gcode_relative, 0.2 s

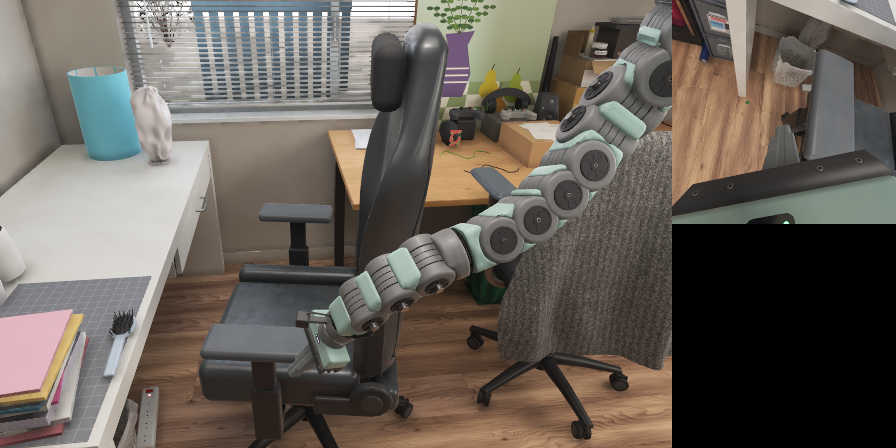R 745 -95 722, 45 -33 -83, 9 -91 40, 0. Base. Camera 865 613 1449, -24 -85 -47, -96 27 1

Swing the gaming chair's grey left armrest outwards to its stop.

G91 G1 X-3.5 Y-12.8 Z-21.9 A0.0 B0.0 C0.0 S0.3
